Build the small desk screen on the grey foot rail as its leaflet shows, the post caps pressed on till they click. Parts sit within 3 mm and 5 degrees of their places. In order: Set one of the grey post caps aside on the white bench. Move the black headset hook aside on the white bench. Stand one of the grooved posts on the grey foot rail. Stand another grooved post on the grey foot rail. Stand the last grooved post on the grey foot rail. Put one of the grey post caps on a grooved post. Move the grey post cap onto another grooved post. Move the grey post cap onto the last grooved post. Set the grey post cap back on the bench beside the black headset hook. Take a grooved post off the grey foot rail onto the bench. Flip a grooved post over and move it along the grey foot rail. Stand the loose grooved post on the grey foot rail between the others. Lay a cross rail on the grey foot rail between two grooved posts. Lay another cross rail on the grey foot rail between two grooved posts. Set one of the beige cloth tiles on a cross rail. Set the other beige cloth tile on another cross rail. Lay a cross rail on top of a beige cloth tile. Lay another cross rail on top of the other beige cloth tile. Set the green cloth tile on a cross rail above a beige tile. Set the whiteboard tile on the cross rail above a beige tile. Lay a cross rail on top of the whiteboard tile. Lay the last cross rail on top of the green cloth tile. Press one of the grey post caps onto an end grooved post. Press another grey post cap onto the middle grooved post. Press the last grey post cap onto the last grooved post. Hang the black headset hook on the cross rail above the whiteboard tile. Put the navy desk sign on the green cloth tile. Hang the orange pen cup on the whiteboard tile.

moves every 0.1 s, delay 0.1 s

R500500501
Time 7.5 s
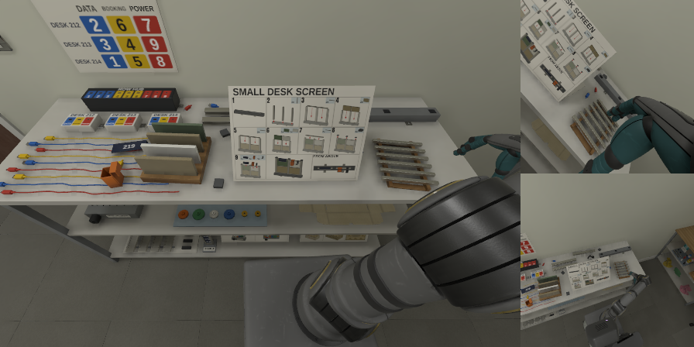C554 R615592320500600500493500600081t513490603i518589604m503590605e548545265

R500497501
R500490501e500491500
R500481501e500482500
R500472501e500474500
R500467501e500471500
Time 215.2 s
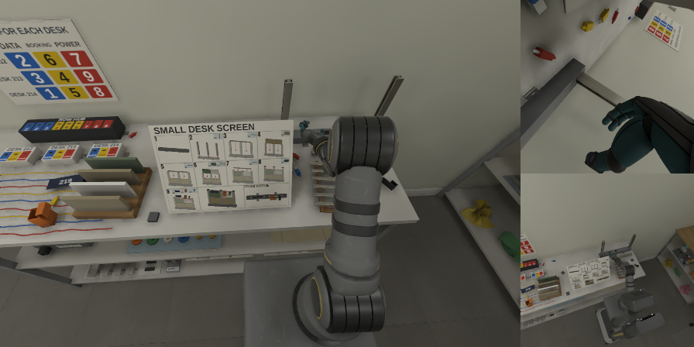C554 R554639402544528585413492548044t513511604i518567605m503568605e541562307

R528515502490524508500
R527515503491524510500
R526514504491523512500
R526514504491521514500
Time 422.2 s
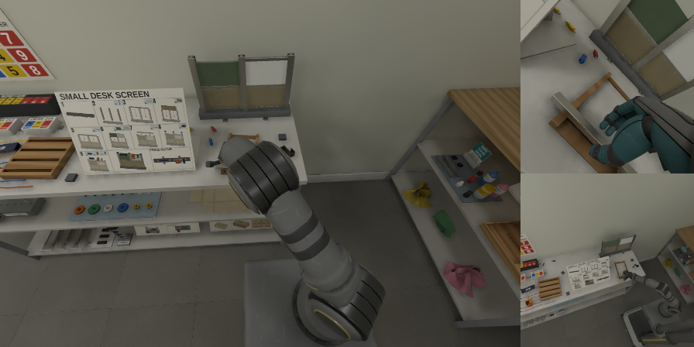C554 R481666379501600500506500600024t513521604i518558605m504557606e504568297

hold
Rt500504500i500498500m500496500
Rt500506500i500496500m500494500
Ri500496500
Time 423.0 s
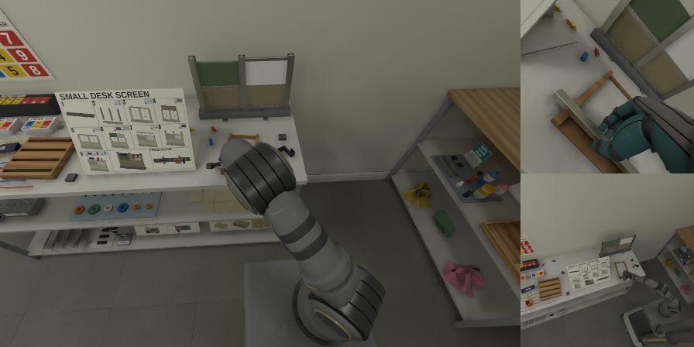C554 R481667379501600500506500600010t513527605i518551605m503549606e503569297

Ri500495500m500501499
Ri500495500
Rt500505499i500499499m500498500
Rt501510497i499498498m500496499
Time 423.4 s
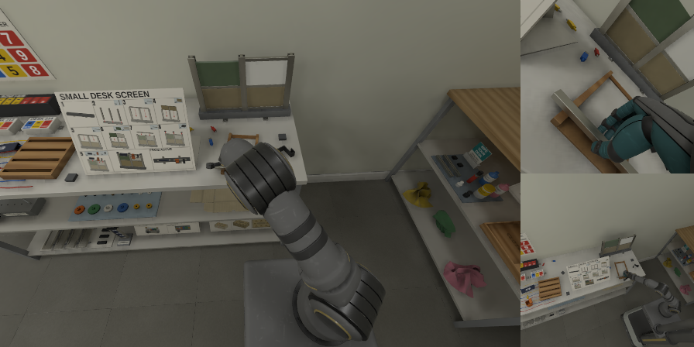C554 R481667379501600500506500600010t513525605i518548606m503550605e503569297

Rt501511497
Rt501508498i499497499
Ri500495499
Rt500506499
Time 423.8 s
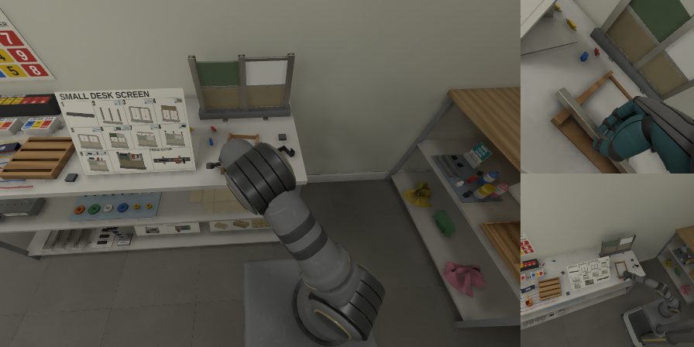C554 R481667379501600500506500600008t513528604i517549605m503549605e503569297

hold
hold
hold
R501487500
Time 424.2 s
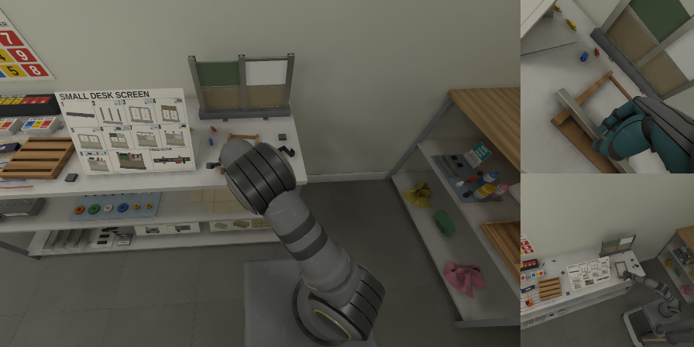C554 R481667379501600500506500600008t513528605i518549605m503548605e503569297

R501474501
R502459502501499500500
R503450503
R505441505503498501500
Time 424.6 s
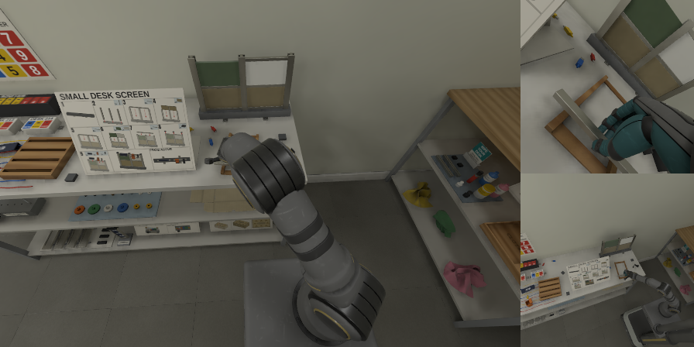C554 R481657379501600501506499600008t513528605i518549605m503548605e508564295

R505434506503497501500
R507429508505496501500
R507426508505496501500
R508425510506496501500
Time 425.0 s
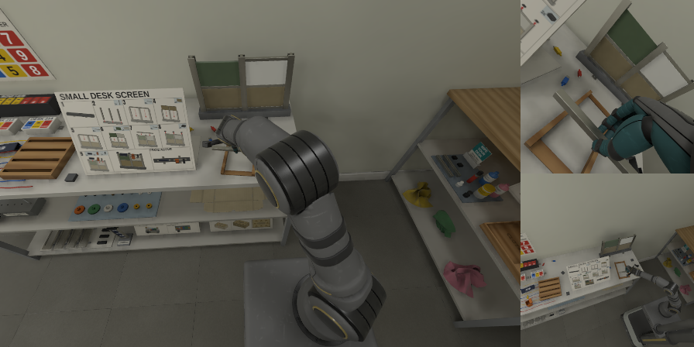C554 R483637381499600505502495600008t513528605i518549605m503548605e517556290

R509425510506496501500
R511426511507496501500
R512427512508496501500
R514428515510495501500
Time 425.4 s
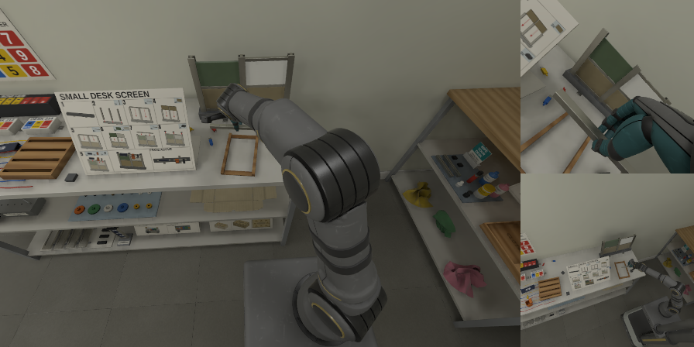C554 R485617384498599511499489599008t513528605i518549605m503548605e523552287

R516432518511495502500
R518442520513495502500
R519455521513496502500
R514472516
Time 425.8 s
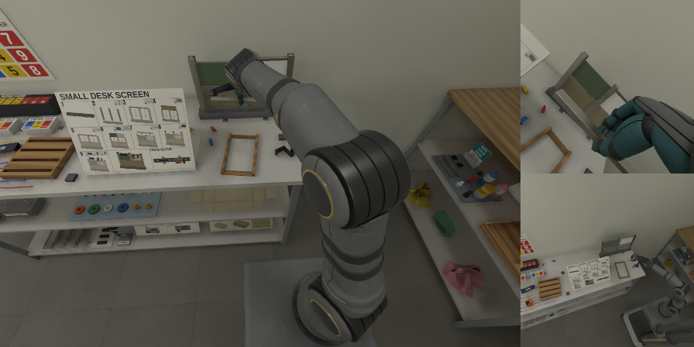C554 R489596390495597523494477597008t513528605i518549605m503548605e528549284

hold
R504494504
hold
R501499500501500500500
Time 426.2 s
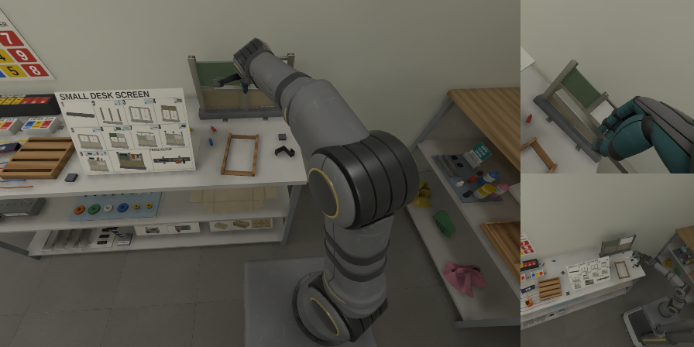C554 R492591393494596528492471595008t513528605i518549605m503548605e530549283

hold
hold
Rt499507498i500496499
R501499501
